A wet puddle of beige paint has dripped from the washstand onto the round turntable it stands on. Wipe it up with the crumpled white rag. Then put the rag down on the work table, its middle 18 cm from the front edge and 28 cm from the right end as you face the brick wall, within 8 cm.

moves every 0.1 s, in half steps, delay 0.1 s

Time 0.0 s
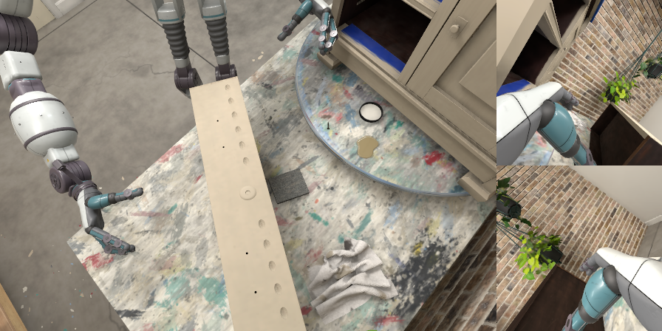C566 R402682288600500493493502400119t521486652i530630654m506630655e309642413 L521674420450528418419520556119t521513652i530370654m506370654e505629583

hold
L499500494500498498500t500497501i500503501m500504500
L500502484501496496500t500493501i500507501m500507500
L500502465501492494500t500490501i500510501m500510500
L500504447502486490500t500489500i500510500m500511500
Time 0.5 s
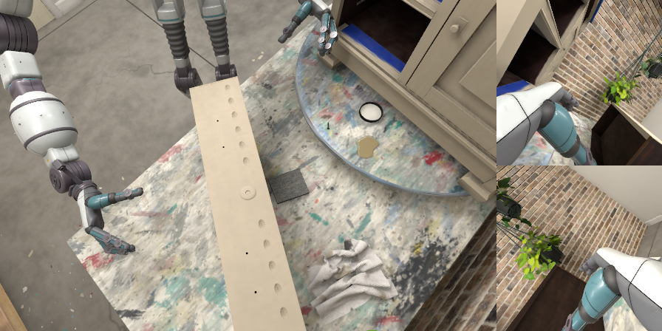C566 R402682288600500493493502400119t521486652i530630654m506630655e309642413 L521674417453530417419522554109t522506653i530378655m506377654e502633581

L501506424503482486500t500490500i500510500m500511500
L502508406506478483500t500490500i500510500m500511500
L505508390509476480500t500495500i500502500m500502500
L509508383513476478500t500484500i500508500m500505500
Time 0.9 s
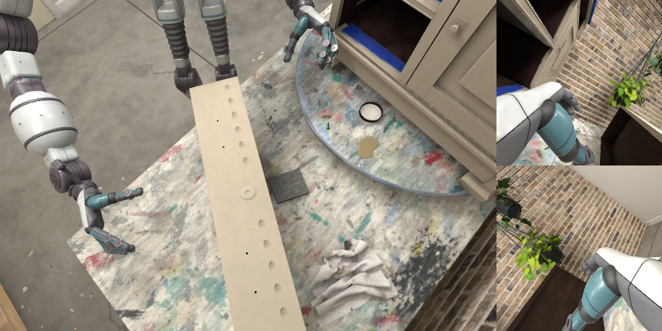C566 R403682288600500493493502400119t521486652i530630654m506630655e309642413 L522676398469537412415529543085t522495653i530389655m506389654e487653566

L514508382517480479500t500498500i500501500m500502500
L519508383519484480500t500497500i500501500m500502500e485582373
L526508383523488481500t500505500i500499500m500501500e520568373
L530508382527492482500e543556370
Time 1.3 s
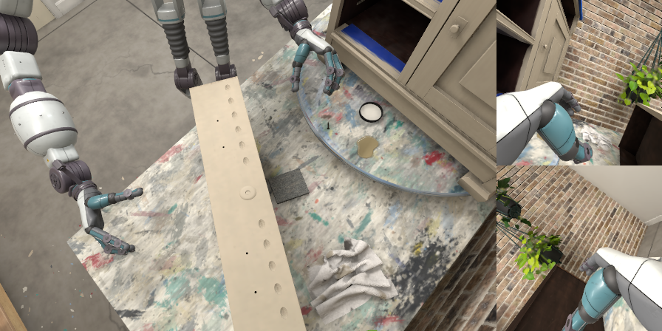C566 R402682288600500493493502400119t521486652i530630654m506630655e309642414 L526679375484551415415536538079t521490653i530391655m506391654e482671541

L532508382529494480500e572542371
L530506382529494480500e600526374
L531508386529492482500e596516371
L531506388527492482500e571512365
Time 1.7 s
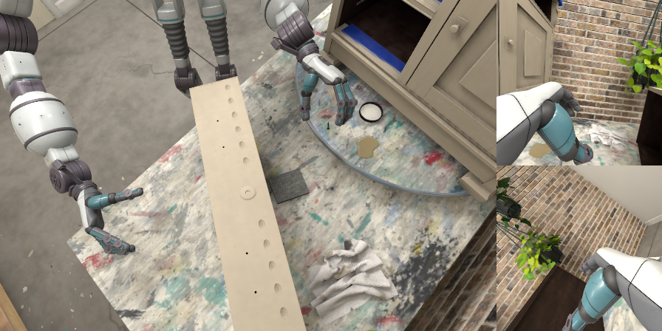C566 R402682288600500493493502400119t521486652i530630654m506630655e309642414 L533681351495568427418539541080t521492653i530391655m506392654e499678515

L526506399525494483500e544508375
L522506415522496487500
L515504438516498492500
L510502459510498494500
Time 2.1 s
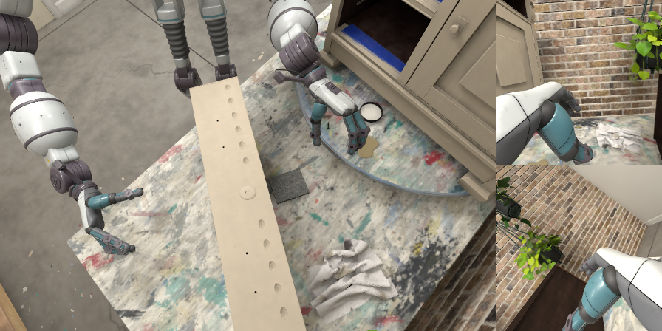C566 R402682288600500493493502400119t521486652i530630654m506630655e310642413 L538683334504578437420540545080t521492653i530391655m506392654e506678493

L505502481505498495500
L502500492
hold
hold
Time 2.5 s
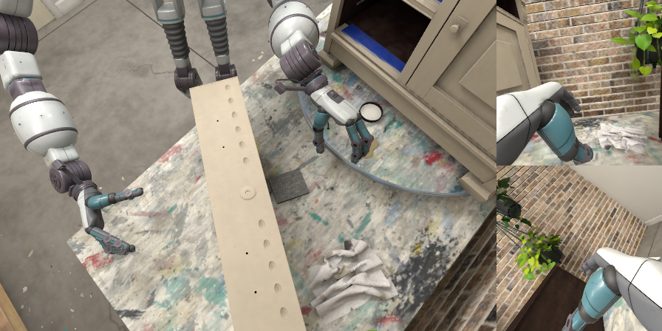C566 R402682288600500493493502400119t521486652i530630654m506630655e310642413 L538683331506579440421541545080t521492653i530391655m506392654e506679489

hold
R500512502e496508499 L500510502502500500500e484510498
R501536506502500500500e490522498 L499530506e450532496
R500562510504500499500e482544496 L498554508504500501500e424556492
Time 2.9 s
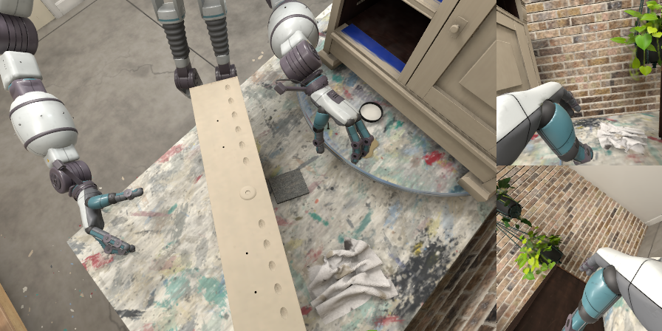C566 R402685289600500493493502400119t521486652i530630654m506630655e309643413 L538686332506580440420540546080t521492653i530391655m506392654e502681489

R499566506e481556495 L499562504e417568487
R498560500e481556492 L500560500e418568481
R501542496e482550490 L500546498e437562481
R501536496e481546492 L500538498e451558482
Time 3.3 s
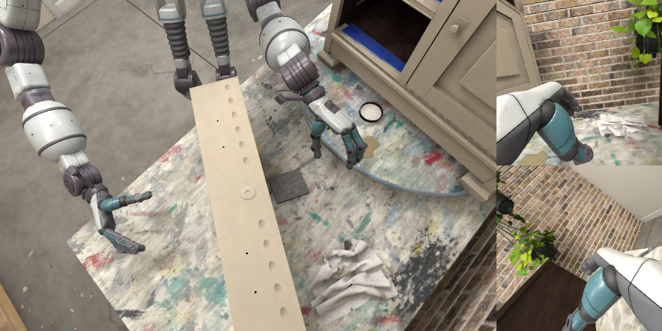C566 R402698289600500493493504400119t521486652i530630654m506630655e306654412 L538699333505581441420539546080t521492653i530391655m506392654e487694486

R500532498e481546493 L502534499e461554483
R499532496e483544492 L501536496498500500500e458554480
R499530494498500500500e483542492 L501532494e454554477
R499520494e482538490 L499526494498500500500e455552473
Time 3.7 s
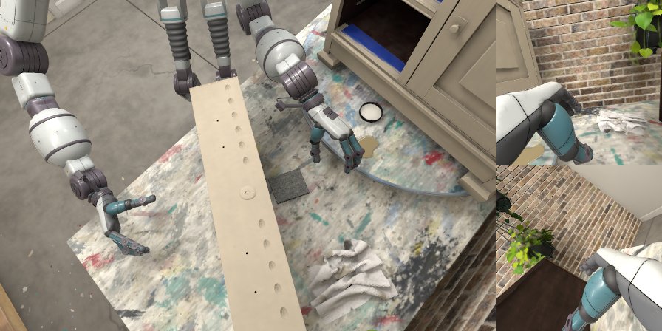C566 R402705289600500493493503400119t521486652i530630654m506630655e302663410 L538706332505580441420539546080t521492653i530391655m506392654e479705482

R501510496498500501500e481526492 L501512496498500500500e457542471
R499496496e487508493 L499496496e466522478
R499492498498500500500e497498495 Le482504490
hold
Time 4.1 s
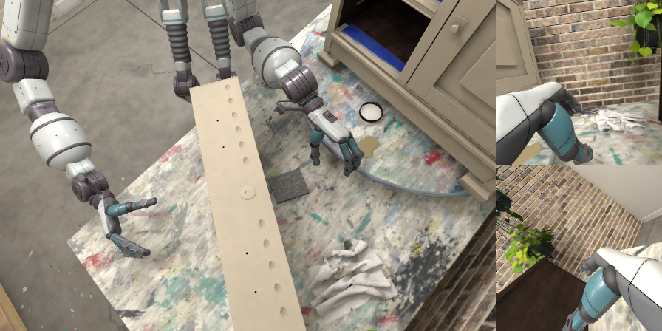C566 R402705288600500493493501400119t521486652i530630654m506630655e299666409 L538706331505580440421540546080t521492653i530391655m506392654e473711477

hold
hold
L502504490500500498500e515500497
L504506476503502497500e537500490
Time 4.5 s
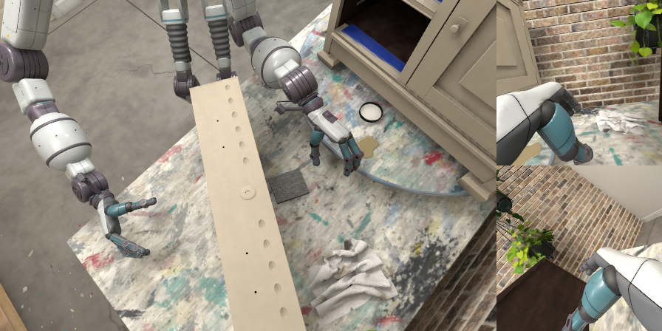C566 R402705288600499493493501400119t521486652i530630654m506630655e300666409 L538707331506580440421540546080t521492653i530391655m506392654e473710477

L509508455507504496500e575496479
L513512435509506496500e607490466
L518514414512508493500e634478447
L522520398516510492500e615472422
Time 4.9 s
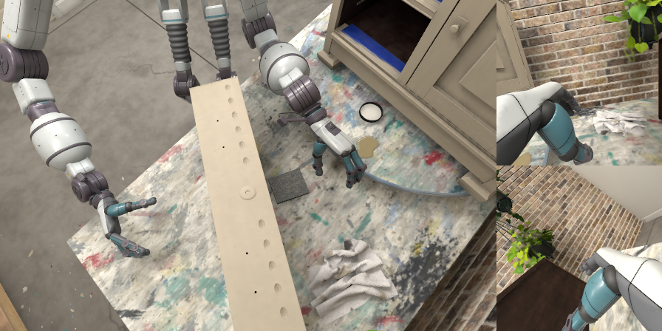C566 R402705288600500493493502400119t521486652i530630654m506630655e300666409 L541709319507583444424540551080t521492653i530391655m506392654e492709471

L525518387519510490500e584468397
L522520382519510490500e556468386
L522522382517512490500
L521522384517512490500
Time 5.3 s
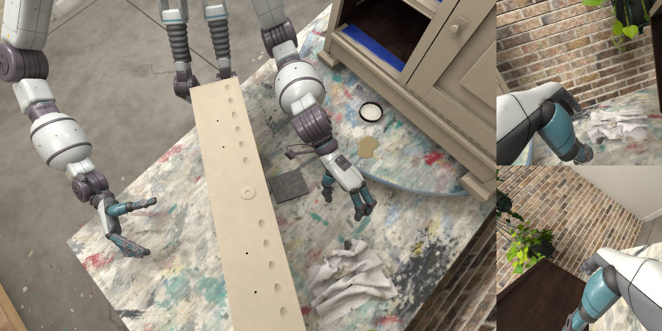C566 R402706288600500493493502400119t521486652i530630654m506630655e300666409 L546714296510589455431539561080t521492653i530391655m506392654e506702449

L522526390514510491500
L519532395512508493500
R500502500 L516542405510506494500
L514548413507504496500
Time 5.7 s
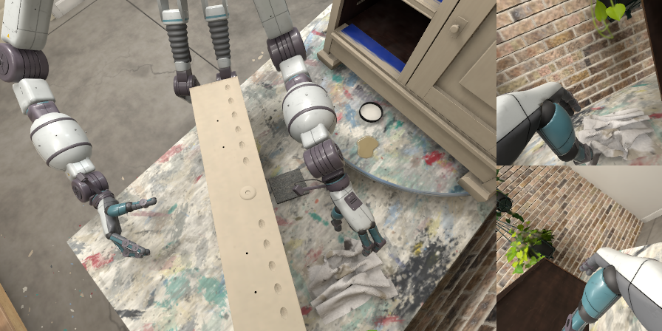C566 R402705288600500493493502400119t521486652i530630654m506630655e300666409 L550720275512592463437536568080t521492653i530391655m506392654e510693427

L514554425505504497500
L510554432
L508550442500502500500
R500500500 L505542452500502500500
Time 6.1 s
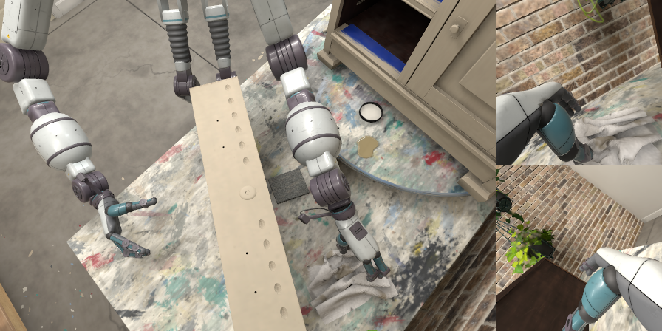C566 R402706288600500493493502400119t521486652i530630654m506630655e300666409 L553731261513593466438535571080t521492653i530391655m506392654e508685412

L504528466
L501518480
L498508491
L499504498
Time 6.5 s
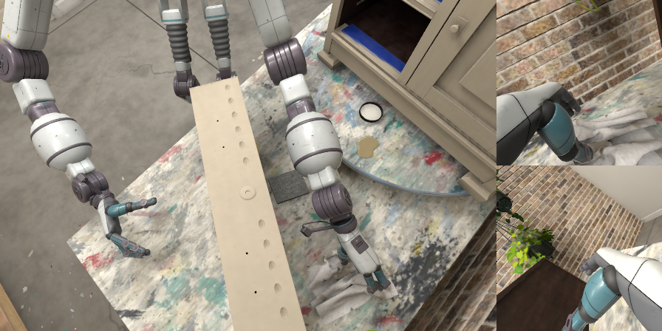C566 R402706288600500493493502400119t521486652i530630654m506630655e300666409 L554735257513593466439535571080t521492653i530391655m506392654e507681406

hold
hold
hold
L500504500
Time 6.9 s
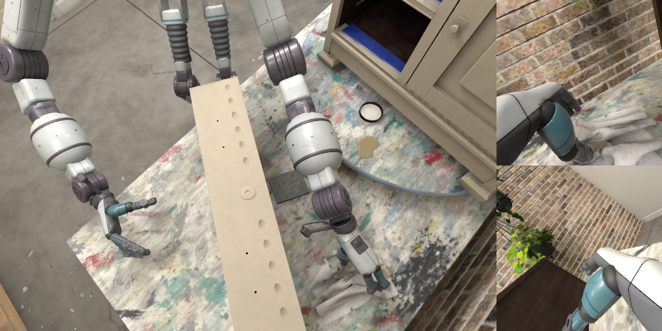C566 R402706288600500493493502400119t521486652i530630654m506630655e300666409 L553735256513593465439535571080t521492653i530391655m506392654e507681406

L500508500
L500512500
L500512500
L500512500
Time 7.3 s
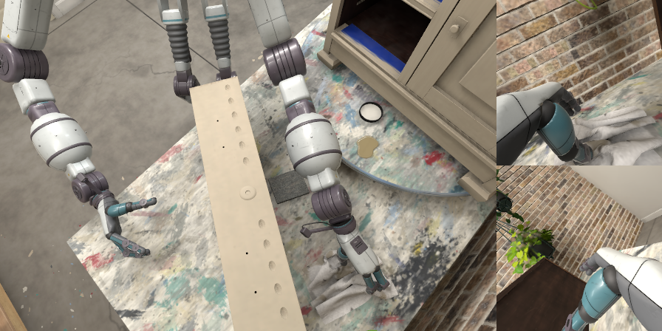C566 R402706288600500493493502400119t521486652i530630654m506630655e300666409 L554737256513593465439535571080t521492653i530391655m506392654e506681406

L500512500
L500512500
L500512500
L500512500
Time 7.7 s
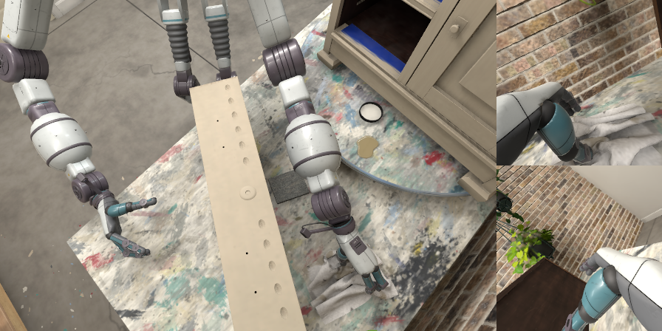C566 R402705288600500493493502400119t521486652i530630654m506630655e300666409 L554739256513593465439535571080t521492653i530391655m506392654e506680405

L500512500
L500512500
L500514500
L500514500
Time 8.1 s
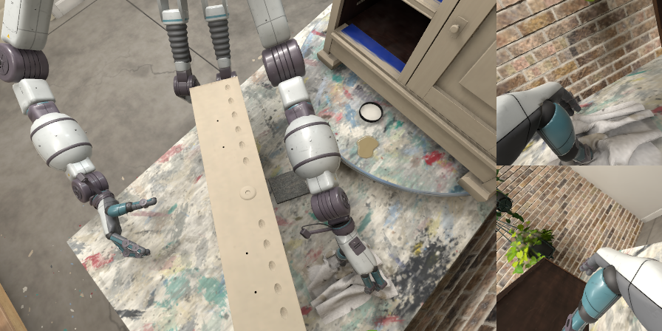C566 R402705288600500493493502400119t521486652i530630654m506630655e300666409 L554742256513593465439535571080t521492653i530391655m506392654e505680405

L500512500
L500512500
L500514500
L500500500
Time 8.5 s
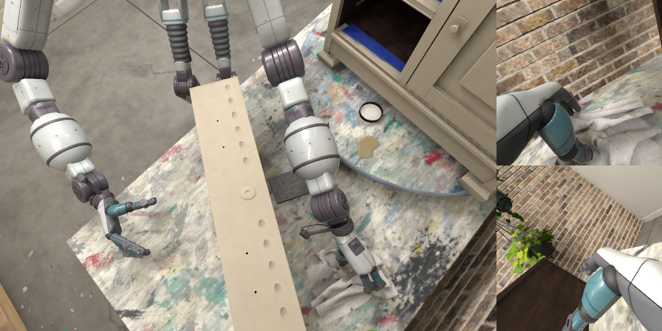C566 R402705288600500493493501400119t521486652i530630654m506630655e300666409 L554743256513593465439535571080t521492653i530391655m506392654e505679404

hold
hold
hold
hold
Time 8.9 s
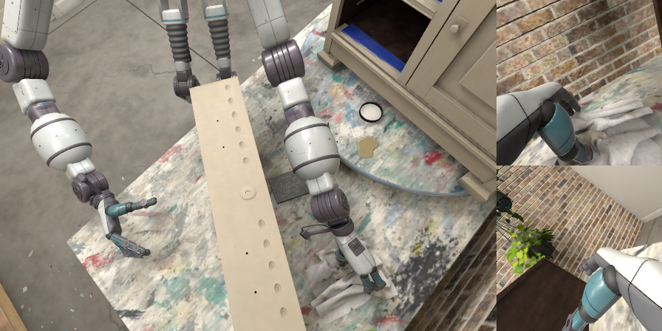C566 R402706288600500493493502400119t521486652i530630654m506630655e300666409 L554743256513593465439535571080t521492653i530391655m506392654e505680404

hold
Li500499500
L500504500t500497500i500502500m500504500
L500506500t500493500i500506500m500507500
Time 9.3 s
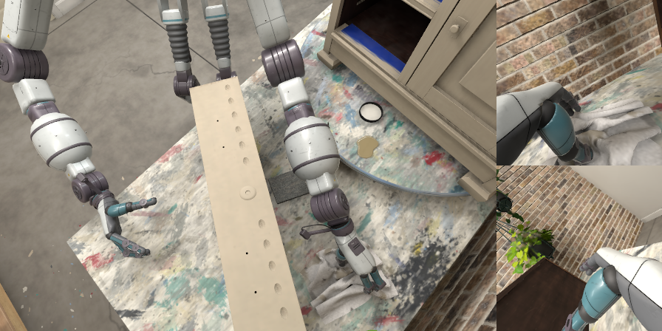C566 R402705288600500493493502400119t521486652i530630654m506630655e300666409 L554743256513593465439535571080t521492653i530391655m506392655e505680404

L502510500t500490500i500509500m500510500
L502510500500500498500t500489500i500510500m500511500
Lt500490500i500511500m500511500
L500506500t499491500i500511500m500511500
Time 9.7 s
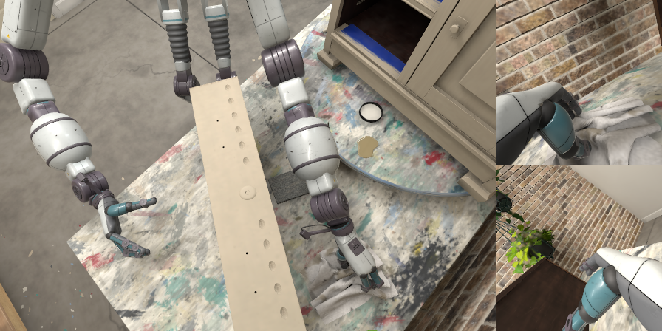C566 R402705288600500493493502400119t521486652i530630654m506630655e300666409 L554744256513593466439535571054t522479653i530403655m506405655e505679404

Lt499492500i500506500m500505500
Lt499498500i500506500m500504500
Lt500498500
Li500504499
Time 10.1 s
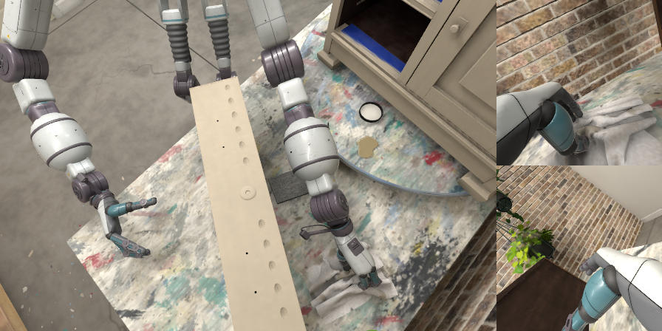C566 R402706288600500493493502400119t521486652i530630654m506630655e300666409 L554745256513593466439535571041t521473653i530412655m506412655e505679404

Lt501492498i500506498m500504499
Lt501487498i500509498m500506499
L500504500t501487498i500508499
L500506500t500491498i500506499m500504499
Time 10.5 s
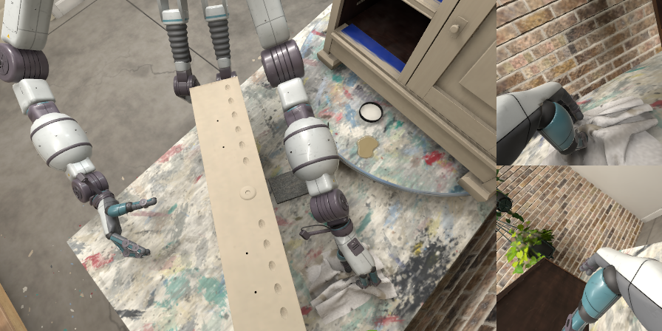C566 R402705288600500493493502400119t521486652i530630654m506630655e300666409 L554745256513593466439535571022t522462652i530421653m506418654e505679404

L500508500t500493498i500505499m500504499
L500506500t500495499i500504499m500504499
L500508500i500504500
L500506500t500497500i500503500m500503500
